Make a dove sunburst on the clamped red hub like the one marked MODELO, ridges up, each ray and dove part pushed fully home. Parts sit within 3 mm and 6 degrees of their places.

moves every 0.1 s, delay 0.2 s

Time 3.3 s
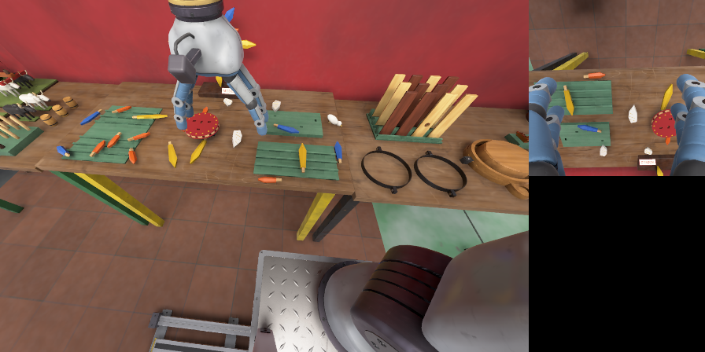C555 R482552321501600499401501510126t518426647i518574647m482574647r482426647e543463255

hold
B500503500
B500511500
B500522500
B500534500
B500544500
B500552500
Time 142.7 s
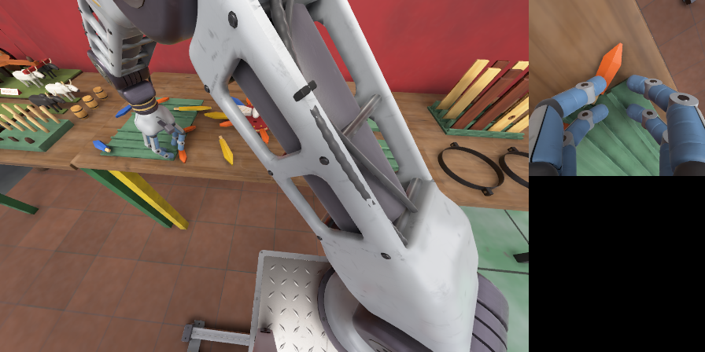C555 R425606354500600500439500421022t518481647i518519647m482519646r482481647e488499300

R516467493500517500500
R529471486500530500500i500504500m500504500
R530486485500527500500
R524503489499517500500
R513507494499508500500
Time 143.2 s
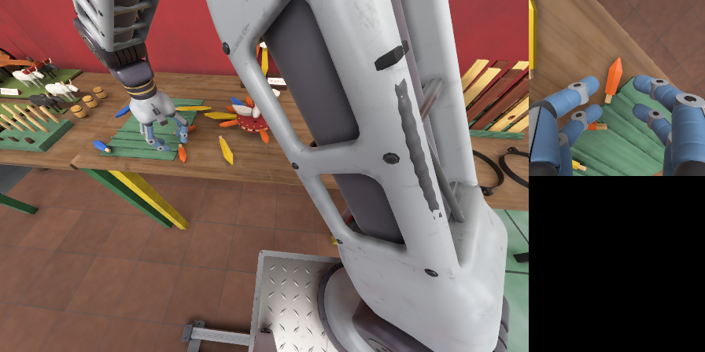C555 R435594349500600500416500446037t518473647i518526647m482526646r482473647e498488293

R504502498
R500501500
hold
R499501502500501500500t500499500i500501500m500501500r500499500
R494507512500504500500t500498500i500502500m500502500r500498500
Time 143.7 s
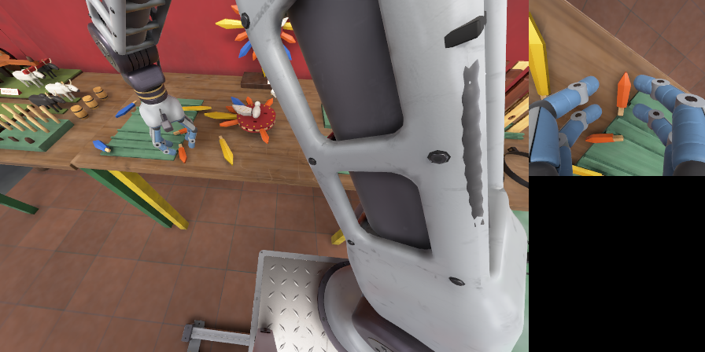C555 R438595348500600500413500450037t518473647i518527647m482527646r482473647e499486293

R489515521500507500500
R488525523500508500500
R490529518500507500500
R495524511500504500500
R499514504
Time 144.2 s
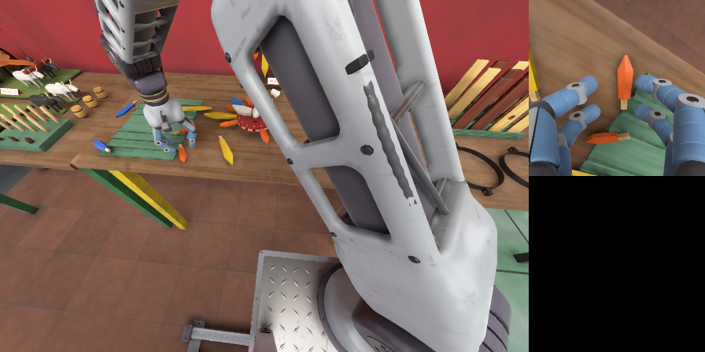C555 R433604357500600500408500460041t518471647i518528647m482528646r482472647e493495300

R505505503
R510502504
R514500506
R515500506
R513499506
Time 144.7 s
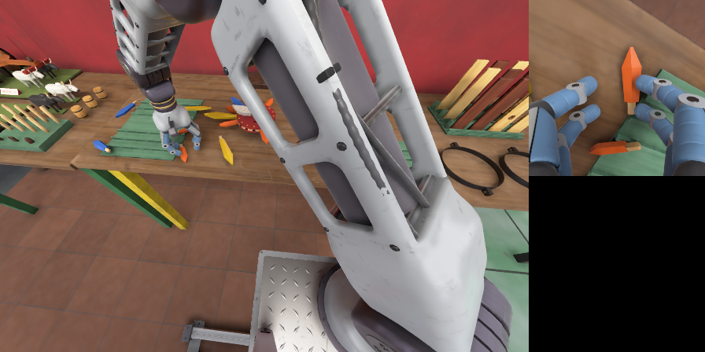C555 R436608359500600500408500461041t518471647i518528647m482528646r482471647e494496302

R509499504
R505500501
hold
hold
hold
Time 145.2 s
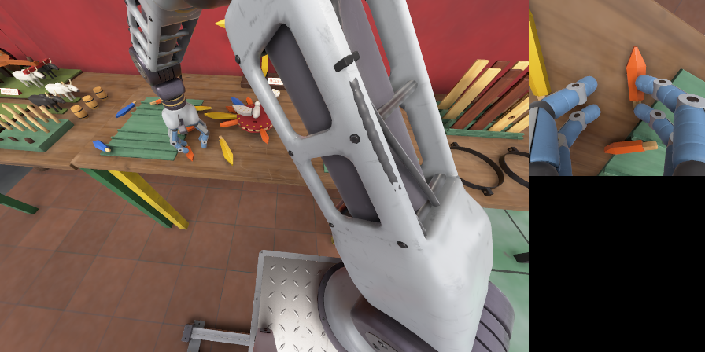C555 R441608361500600500408500461041t518471647i518529647m482528646r482471647e496495303

R500489500t500502500i500498500m500499500r500502500
R500477499t500506498i500492498m500493498r500507498
R498466494t500510497i500486496m500487497r500514496
R497464488t500500501i500501500m500500501r500500501
R496478484t500497501i500505501r500496501
R496498485i500507502m500506502r500493502
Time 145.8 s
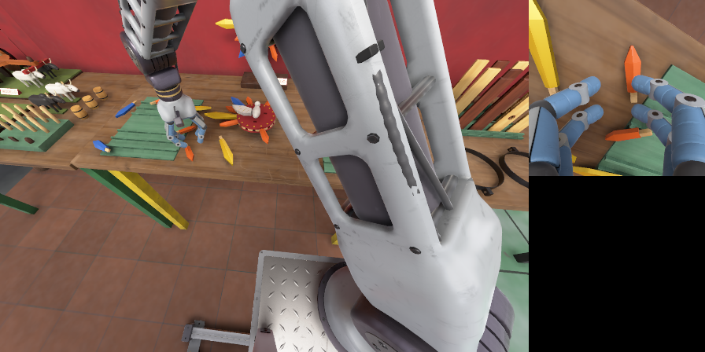C555 R440597359500600500408500461025t518479645i518519645m482520645r482480644e499490298

R498506491t500498500
R499502497
hold
hold
R497513501500498499500t500501500i500498500m500498500r500502500
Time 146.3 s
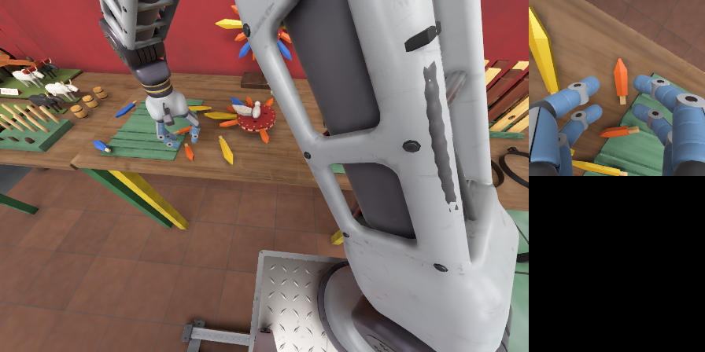C555 R439595354500600500408500461036t518474646i518526647m482526647r482474647e499488296

R494525502499496499500t500502499i500497499m500496499r500503499
R494532502499496499500t500509498i500487496m500486496r500513496
R497530501500497500500t500502500i500498500m500499500r500502500
R499523500500498500500t500505499i500493498m500492498r500508498
R500512500t500497501i500505502m500506502r500495502
